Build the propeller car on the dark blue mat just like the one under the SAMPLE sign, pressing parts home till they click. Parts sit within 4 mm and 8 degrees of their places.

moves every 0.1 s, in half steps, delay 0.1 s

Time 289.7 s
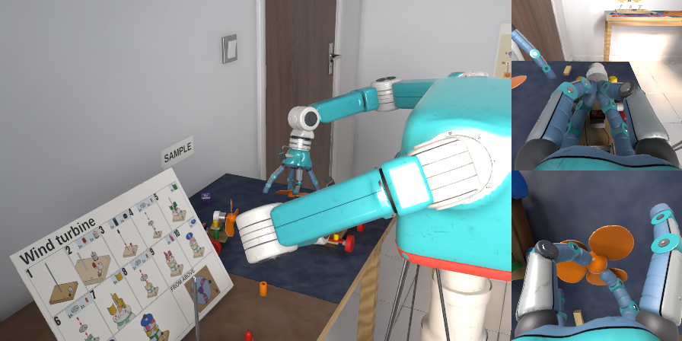C522 R521651592484593467486531594018t500483611i577500621m500515611r421500621e594592638 L550648566545512589566429476003t500508622i507500623m500492623r493500623e499610459

R538492526470522499500
R542494524468522497500 Lr506500498
R545496521470520496500
R544496518468518495500
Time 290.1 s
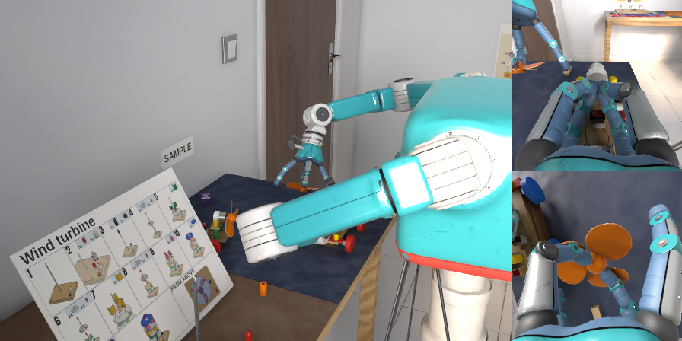C522 R529649597478584450502551586018t500484611i576500622m500515611r421500621e609594643 L550648566545512589566429476003t500508622i507500623m500492623r493500623e499610459

R545498514468518495500
R547500512468518495500
R546498507467518493500
R546498501466516491500
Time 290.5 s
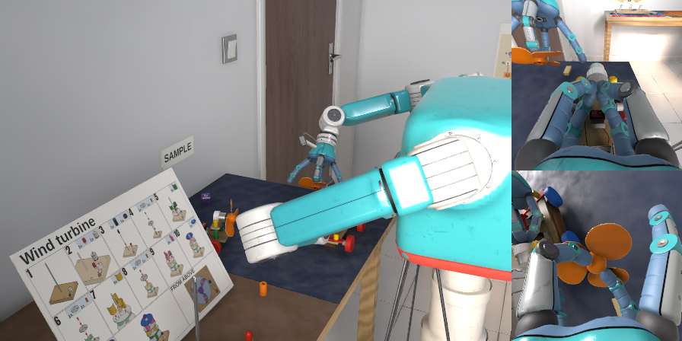C522 R538649600473571435515569570018t500484611i576500622m500515611r421500621e623596645 L550648566545512589566429476003t500508622i507500623m500492623r493500624e499610459

R545498496468514489500
R546498491468512489500e544506497
R544496487466512491500e539506496
R542496483466512491500
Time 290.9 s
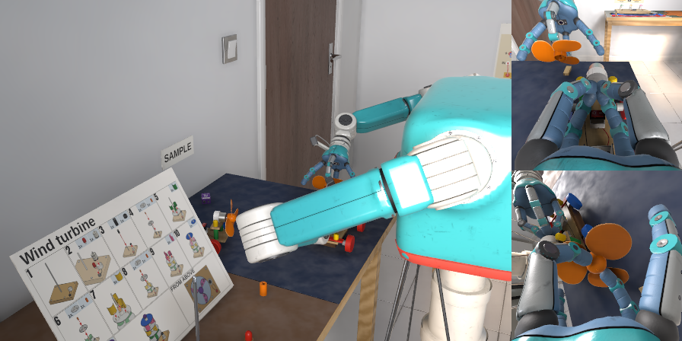C522 R548649599470556423528583549018t500484611i576500622m500515611r421500621e633598645 L550648566545512589566429476003t500508622i507500623m500492623r493500624e499610459

R543498479466510488500
R543498476466508488500 Lr505500497
R542496475466508488500e537526486
R542496475466508488500e543538479
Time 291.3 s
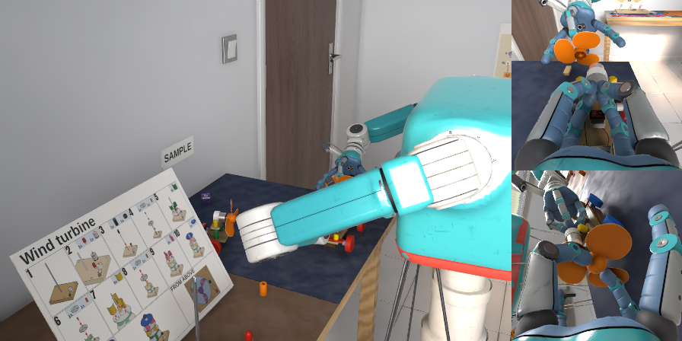C522 R557648595467538413538589524018t500484611i576500622m500515611r421500621e641601643 L550648566545512589566429476003t500508622i507500623m500492623r493500623e499610459

R543496473465508486500e548546472
R542496475466508488500e548544470
R537498476470508489500e545538470
R531498481476506491500e537530474
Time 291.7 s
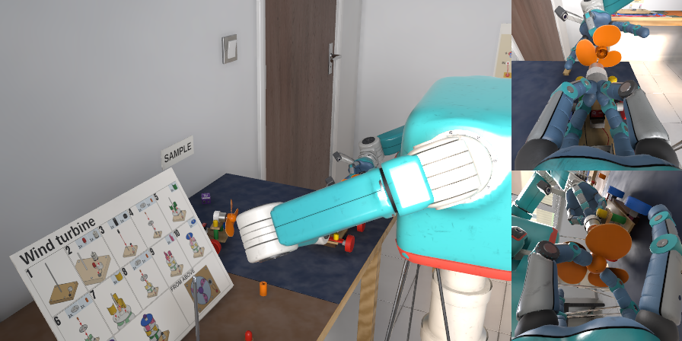C522 R566647589464518409547588499018t500484611i576500622m500515611r421500621e651609638 L550648566545512589566429476003t500508622i507500623m500492623r493500623e499610459

R524498486482504493500e526522480
R514496493490502497500
R503498497496500499500
hold
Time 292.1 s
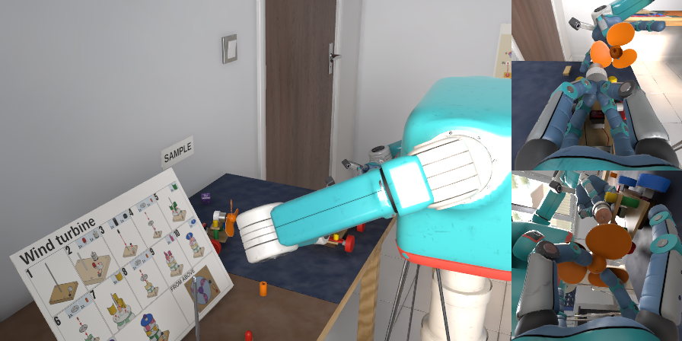C522 R571647586461508408552584485018t500484611i576500622m500515611r421500621e657614634 L550648566545512589566429476003t500508622i507500623m500492623r493500623e499610459

R501498498
R501498498
R490502497497502495500e495516493 L503498503500498500500
R476508491492504488500e487534484 L506498505500494500500
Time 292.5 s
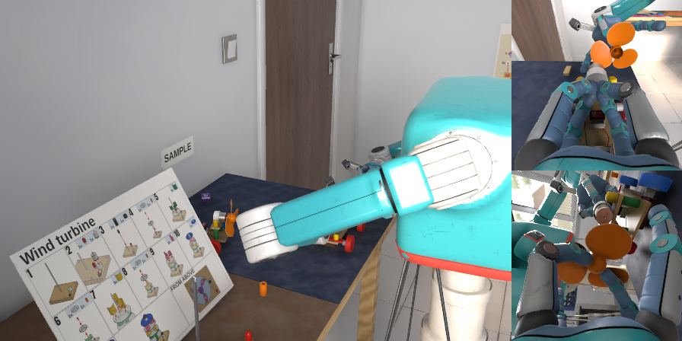C522 R570647586461507408552584485018t500484611i576500622m500515611r421500621e657614634 L550648566545512589566429476003t500508622i507500623m500492623r493500623e499610459

R468512489488504483500e480542481
R463514488490504481500e477540481
R466514491491506482500e479534485
R475510493493504486500e485524487
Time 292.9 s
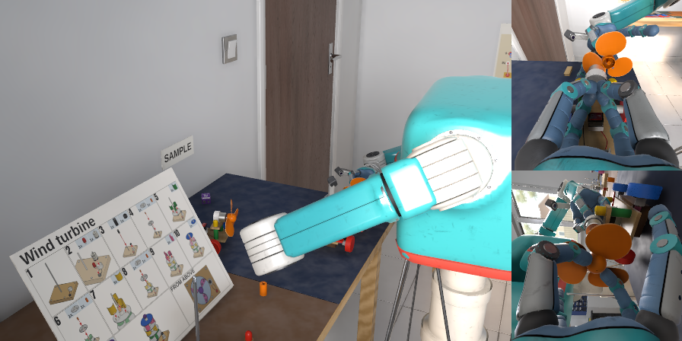C522 R564650584460505409561576478018t500484611i576500622m500515611r421500621e653622630 L551648567542512590567429478003t500508622i507500623m500492623r493500623e501615457

R488504495495502493500
R497498497 L500498500
hold
hold
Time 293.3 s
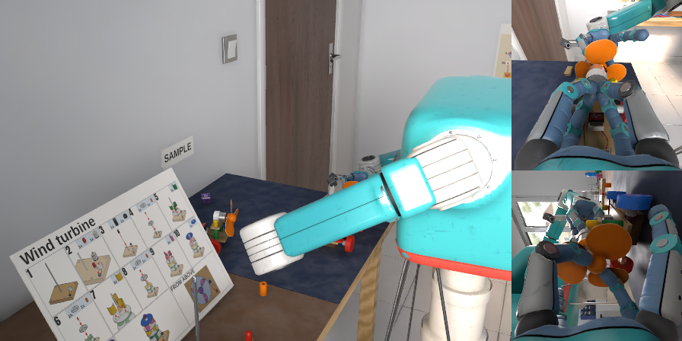C522 R560651583458504409565572473018t500484611i576500622m500515611r421500621e651625628 L550648567542512590567429478003t500508622i507500623m500492623r493500623e501615457

R497492500
R494486501498500499500
R494484501
R494484501
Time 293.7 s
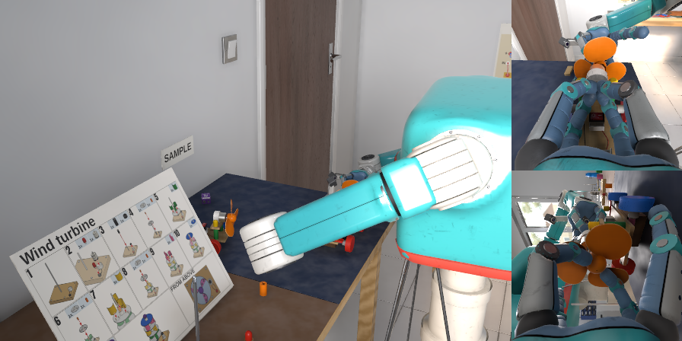C522 R560650583458504409565571473018t500484611i576500622m500515611r421500621e650625629 L550648567542512590567429478003t500508622i507500623m500492623r493500623e501615457

R496488499499502502500
R498494496
R499498494500500500500
R498498493
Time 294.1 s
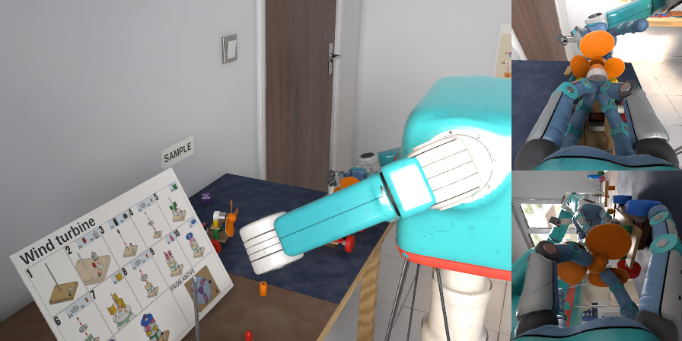C522 R558648583457503410564571472018t500484611i576500622m500515611r421500621e650625629 L550648567542512590567429478003t500508622i507500623m500492623r493500623e501615457

R496498492t500505497m500491494r501500500
R498498493
R499498494
Rr503500501
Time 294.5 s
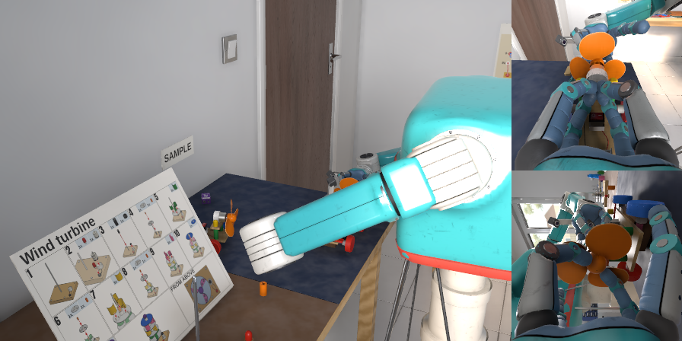C522 R558648582457503410565571472018t500484611i576500622m500515611r422500621e650625629 L550648567542512590567429478003t500508622i507500623m500492623r493500623e501615457

hold
hold
R498496490 L505498507
R492498481 L508498512
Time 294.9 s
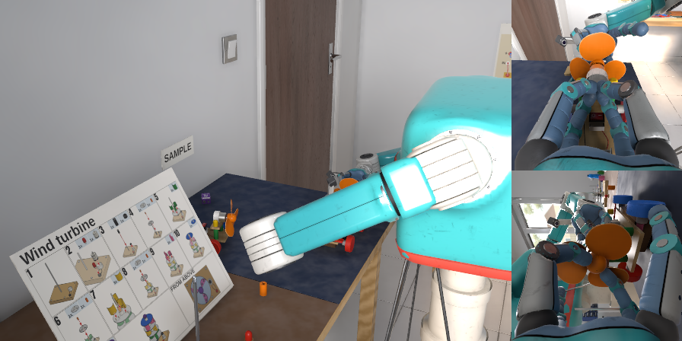C522 R558648581457503410565571472018t500484611i576500622m500515611r424500622e650625629 L550648567542512590567429478003t500508622i507500623m500492623r493500623e501615457

R491498477 L509498515t500497499
R490496471t500506497m500489494 L513498519t500494497i491500495m500511494r511500494
R490496471t500508496m500488495 L515498520t500490495i485500491m500517490r517500490
Rt500509496m500486494 Lt500490495r517500490
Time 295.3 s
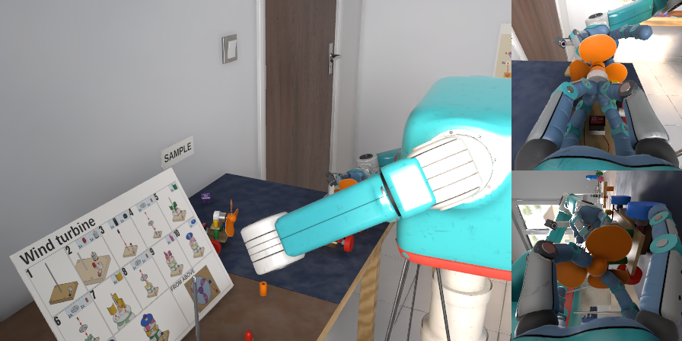C522 R557649580457505410565571473019t500484609i576500622m500516608r425500622e649626628 L550648568542512590567429478000t500507622i506500622m500493622r494500622e501615458

Rt500510496m500484493
Rt500511495m500483492 Lr517500490
Rm500482491 Lm500516490
R496496483t500512494 L510496513
R499496492 L508496506
R503496503 L503496500m500517490r518500490
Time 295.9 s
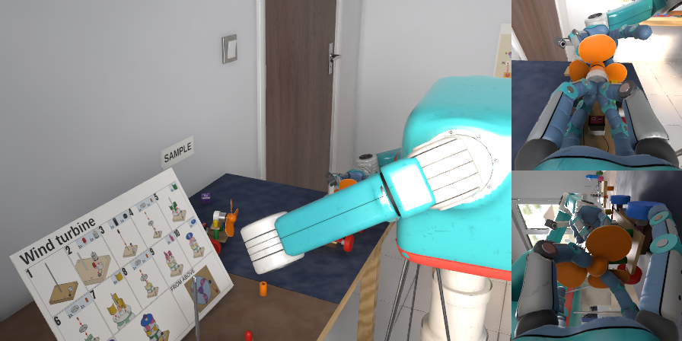C522 R557649580457504410565571473019t500484609i576500622m500516609r425500622e649626628 L550648568542512590567429478000t500506622i506500622m500494622r494500622e501615458

R505498509 L502496494
R505498509t500511492i499500500m500484489 L501496493
R503498505t500508495m500489493r501500501 Lt500490494
Rt500506496m500491495
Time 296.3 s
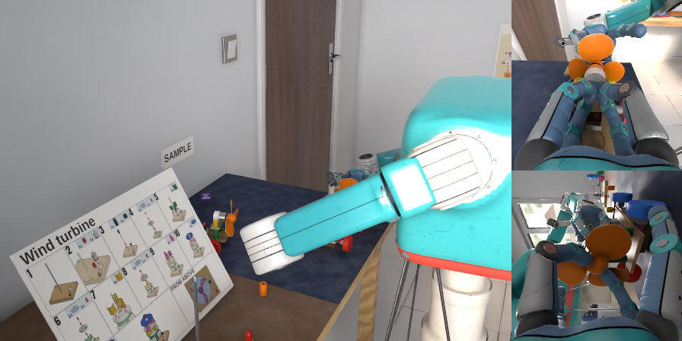C522 R557649581458503410565571472018t500484611i575500622m500515611r425500622e649626628 L550648567543512590567429478000t500507622i506500622m500493623r495500623e501615457

hold
R502498501m500491494
R504498508
R509498518 Lt500492496i488500493m500514492r515500491
R512496523t500507495i501500500m500489492r499500499 Lt500498499i497500498m500505498r506500497
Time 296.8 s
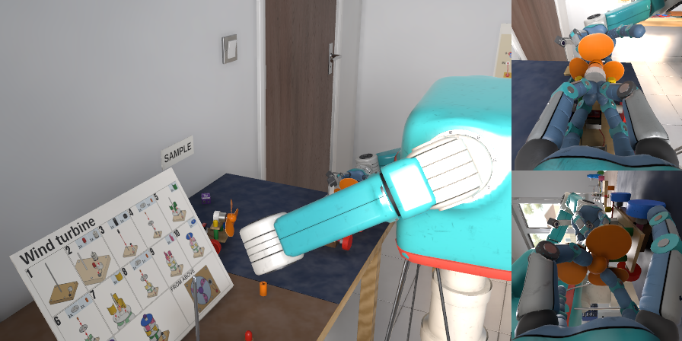C522 R558649582458503410565571472017t500484611i575500622m500515611r425500623e649625629 L550648567542512590567429478000t500507622i506500622m500493623r495500623e501615457

R512496520t500504498m500493497e510500498 Lt500499499
R510496519t500503499m500496499e508506494 Li497500498
R510498519t500500504i521500487m500502506r479500486e508506494
R508498512t500500504m500501506e504504495 Lr506500497
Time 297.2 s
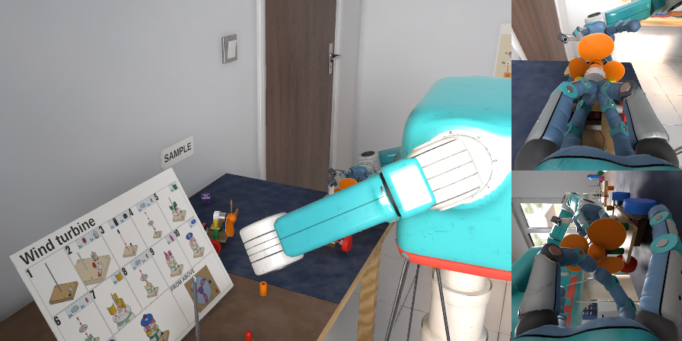C522 R560648587457504410565571472000t500491607i576500621m500505605r424500622e651625628 L550648567542512590567429478003t500508623i507500623m500492624r494500624e501615457

Rt500501504m500500505
Rt500504501m500497502
Rt500505500m500496500r497500498 Lm500505497
Rt500505500r500500501
